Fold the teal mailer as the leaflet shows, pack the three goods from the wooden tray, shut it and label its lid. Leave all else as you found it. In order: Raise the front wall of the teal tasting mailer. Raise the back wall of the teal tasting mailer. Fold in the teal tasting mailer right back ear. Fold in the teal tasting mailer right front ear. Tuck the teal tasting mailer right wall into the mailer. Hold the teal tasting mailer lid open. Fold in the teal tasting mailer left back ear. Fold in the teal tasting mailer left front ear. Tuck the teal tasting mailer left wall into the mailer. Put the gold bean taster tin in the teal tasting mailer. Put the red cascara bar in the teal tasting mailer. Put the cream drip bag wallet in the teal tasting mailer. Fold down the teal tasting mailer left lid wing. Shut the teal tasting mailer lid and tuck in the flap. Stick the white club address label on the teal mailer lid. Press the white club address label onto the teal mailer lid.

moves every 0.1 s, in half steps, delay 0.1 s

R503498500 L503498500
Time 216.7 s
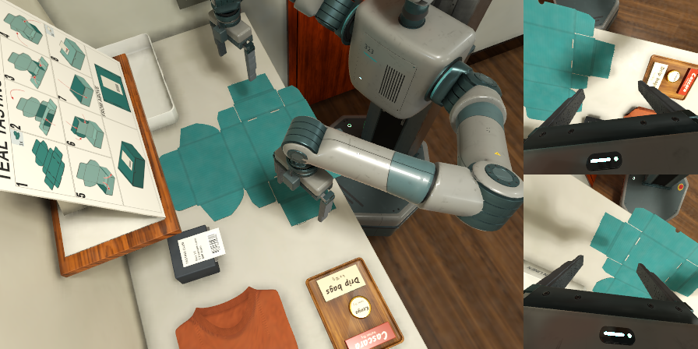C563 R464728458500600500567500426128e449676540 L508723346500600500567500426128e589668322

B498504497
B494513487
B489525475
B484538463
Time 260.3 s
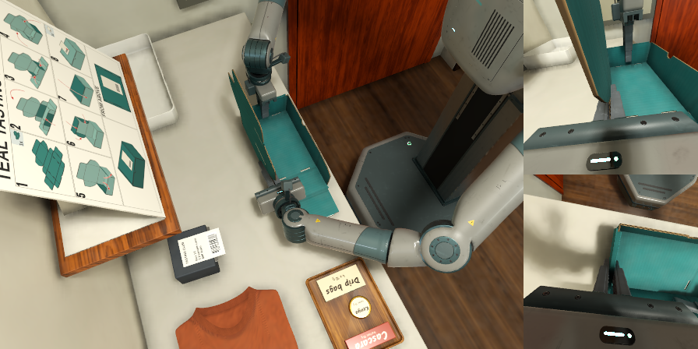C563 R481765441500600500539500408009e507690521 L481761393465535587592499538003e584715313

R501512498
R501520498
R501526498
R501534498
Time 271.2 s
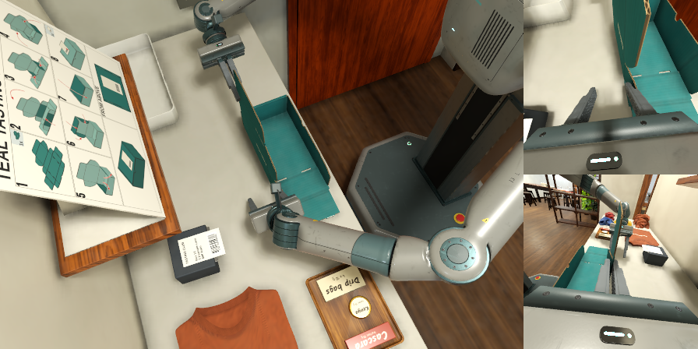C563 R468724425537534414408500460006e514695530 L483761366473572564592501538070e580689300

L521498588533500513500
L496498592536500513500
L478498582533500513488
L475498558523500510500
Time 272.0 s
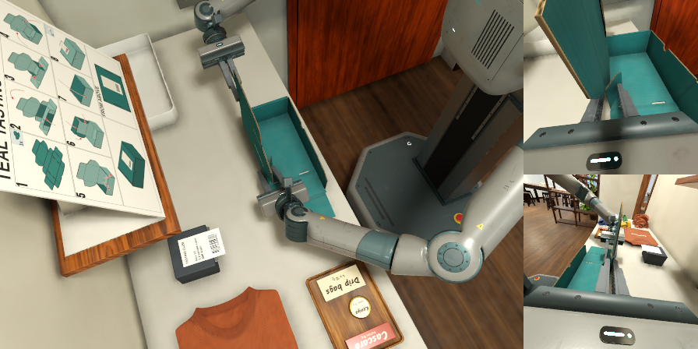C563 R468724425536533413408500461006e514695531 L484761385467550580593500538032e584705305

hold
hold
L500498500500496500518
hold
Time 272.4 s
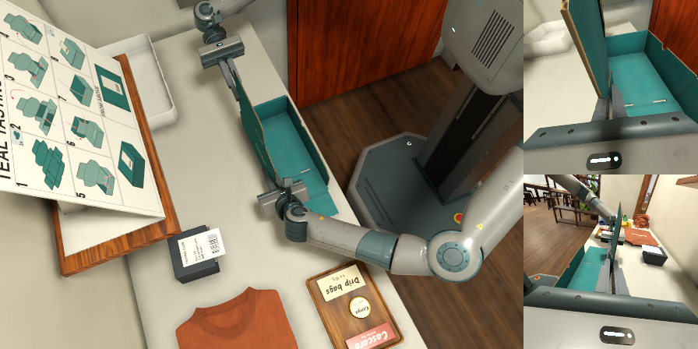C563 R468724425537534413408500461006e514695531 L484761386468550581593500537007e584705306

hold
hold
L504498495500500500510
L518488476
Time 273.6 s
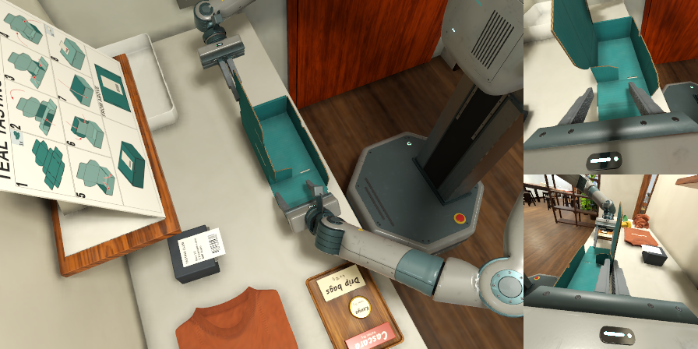C563 R468724425537533413408499461006e514695531 L506756367470564571592501539084e602690285

L684512533507522501500
L685514553513526503500e600512474
L674516562514526502500e585520485
L616516578511526502500e529528504
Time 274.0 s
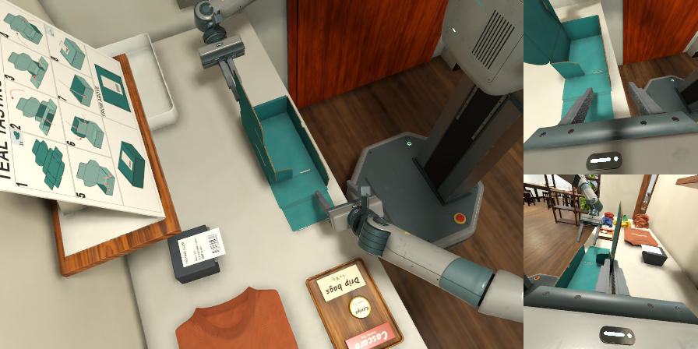C563 R468724425536534413408499461006e514695531 L531758368475564573595501532084e620689278

L548518590507526501500e465538525
L486518592504520501500e420540539
L454518579
L436512548500500500500
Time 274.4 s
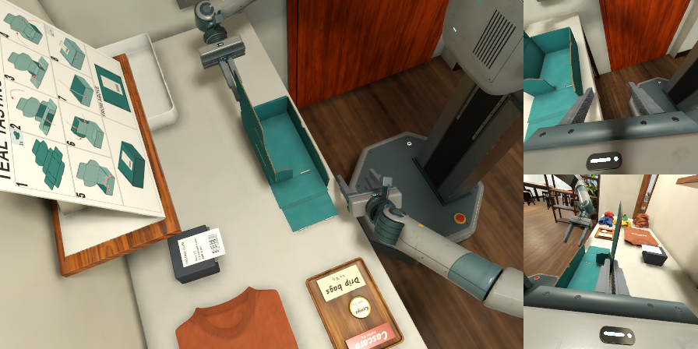C563 R468724425536534413408499461006e514695531 L548761382486559579599501517084e621693279

L426506518500490500500
L414502501500482500500
L405500502500478500500
L404498525504474501500
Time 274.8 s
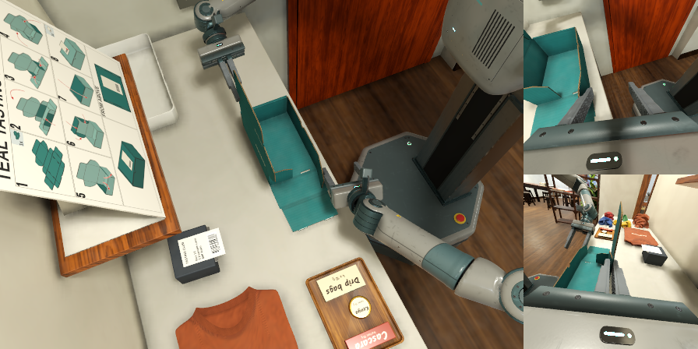C563 R468724424536534413408500461006e514695530 L537763387484559579598500519084e611696284

L410498548506474502500
L435498568510476504500
L461498575512480505488e454514531
L480498559e467510522
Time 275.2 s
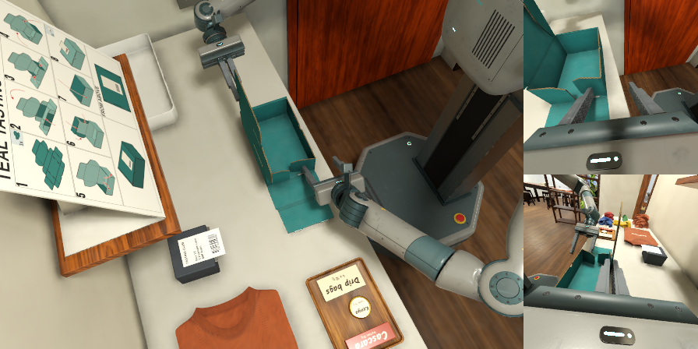C563 R468724425537534413408499461006e514695531 L522763392473557578595500533084e603699289

L488498535505492504460e478506516
L492496515502496501460
L497498503500498500460
L502498501500500500468
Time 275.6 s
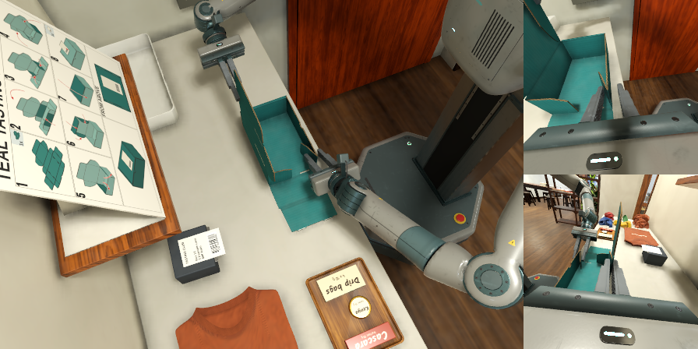C563 R468724425537533413408499461006e514695531 L519763400468553578592500538032e599699291

hold
hold
L502500501500502500518
hold
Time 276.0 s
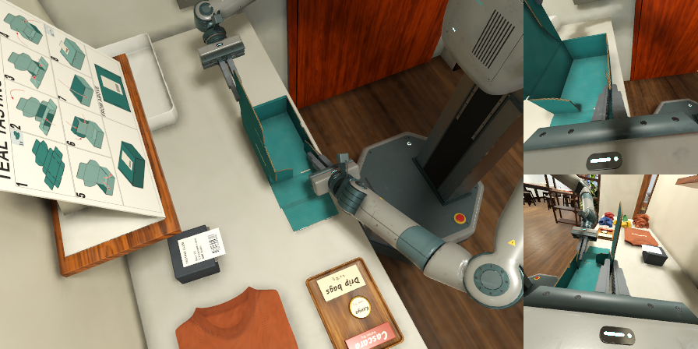C563 R468724425537534413408500461006e514695531 L518763400467553578592500539007e599699291

L502498501
hold
L503494497500500500510
L507480474
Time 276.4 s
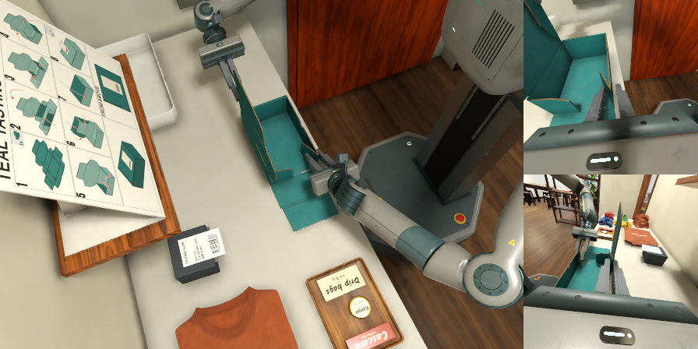C563 R468724425537534413408500461006e514695531 L518763400467553578592500538025e599700292

L510464443498500499515
L518458410490500496500
L521460394484500494500
L517472417484500494500
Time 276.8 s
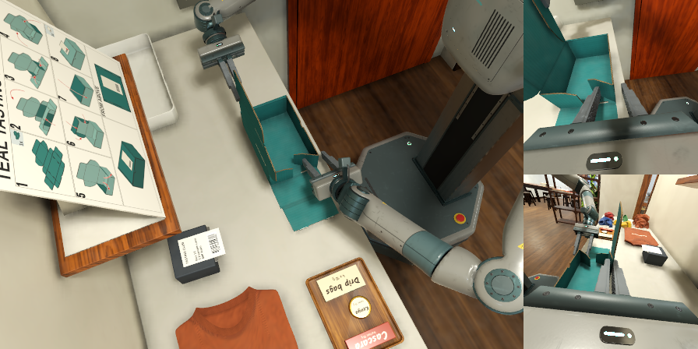C563 R468724425537534413408500461006e514695530 L520759393468554577592500538050e603696288

L511484451
hold
hold
hold
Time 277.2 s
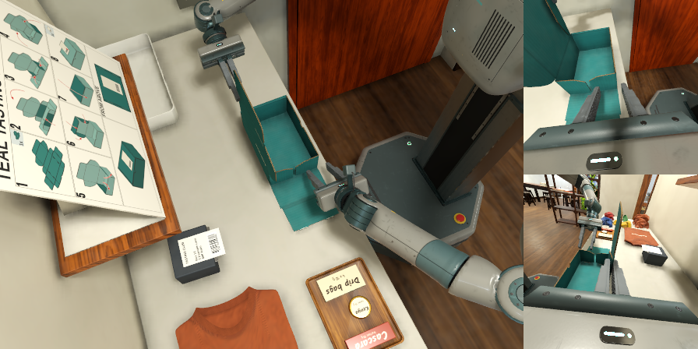C563 R468724425537534413408499461006e514695531 L522756383469560574592500539050e607690283

hold
hold
L509476447489512512481
R502504501 L516456394479524521464
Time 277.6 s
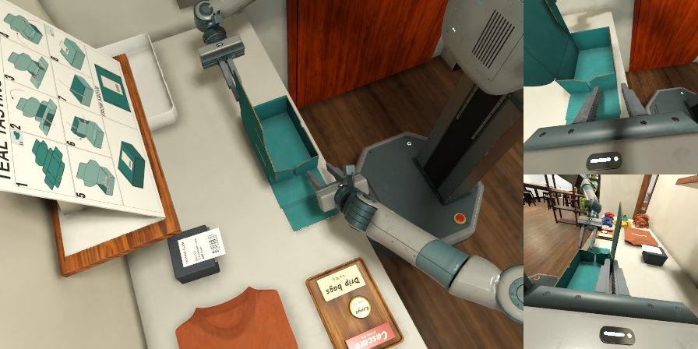C563 R468724425537534413408500461006e514695531 L522756382469561573592500538050e607689283

R501502508498500499500 L521444348469536532500
R497498516493500496500 L526454334467542535482e571448459
R493496523488500495500 L525482333465544536500e565464469
R492494527487500494500 L520516347467546538500e548484481
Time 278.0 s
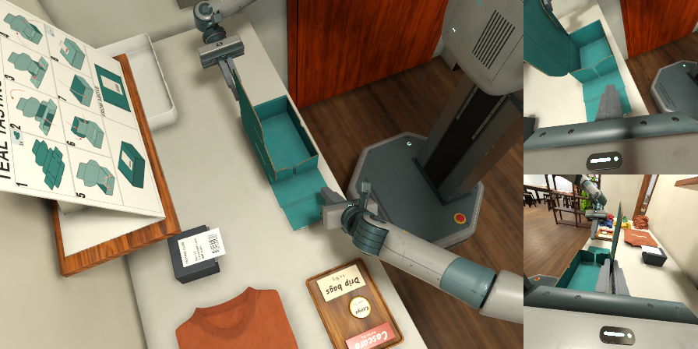C563 R467724426537531413408500461006e514696531 L525749360472567569596521519000e616683277

R492492527487502494500 L504570392468546536500e511518502
R492490525488500495500 L488610444471544533500
R495490517490500496500 L477606501479532524500
L474574539
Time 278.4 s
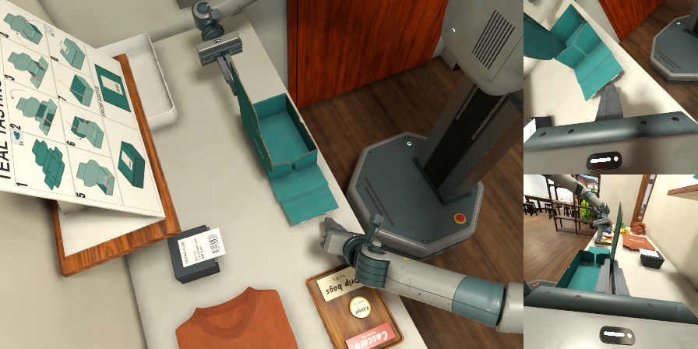C563 R466723429537525411408500461006e515697531 L526757343474572564592538494000e621683276

R502496504 L473538561
L473514567495504503500
L475486553488512508500
R503498500500500500500 L478456537478524513500
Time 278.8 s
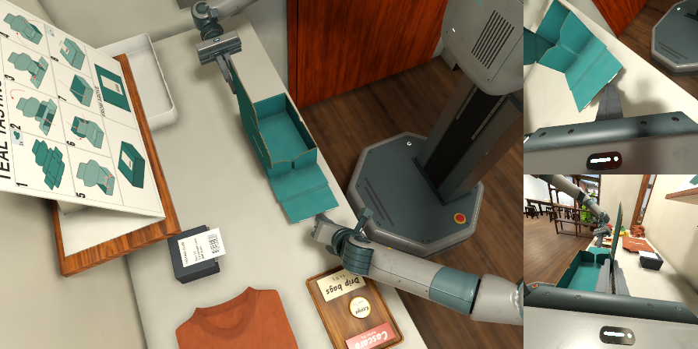C563 R466723431538522410408499461006e515698531 L521766352475575562589543484000e614689280

R504500493504500501500 L479432533469534518500
R509504484507500504500 L480420541463538515500
R511506478512500505500 L477416554458542514500e408428523
R513506477512500505500 L473416567457542513500e389422538
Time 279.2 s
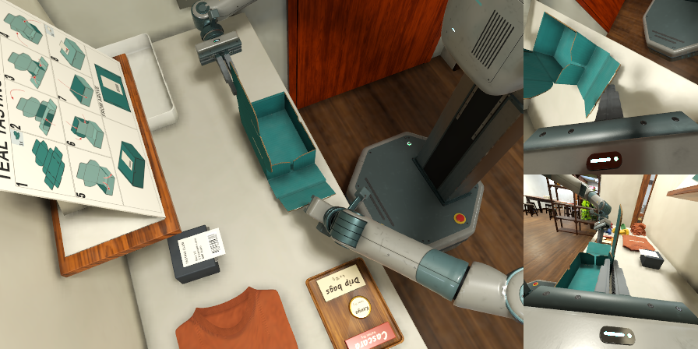C563 R466723430538524411408500461006e515697531 L518758356478581555582546465000e606683281

R513506477513500506500 L468426581452546509500
R513506477512500505500 L464438596448550505500
R510506482510500504500 L461456602445552499500
L460472600443554495516
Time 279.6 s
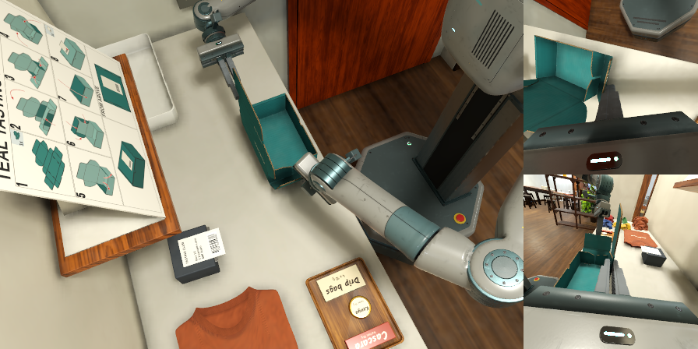C563 R467724426537532413408499461006e514696531 L512746370486593535565535432000e587671288

L460486585443554490500
L466496566444550485532
L475510547457536489500
L482522532476520494513
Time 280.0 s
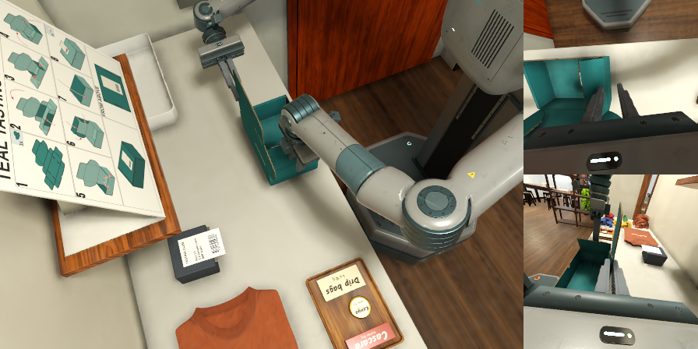C563 R467724425537533413408499461006e514695530 L505744383499600507543507410031e562661311

L490538523
L494552516500502500504
L498566511
L499574507
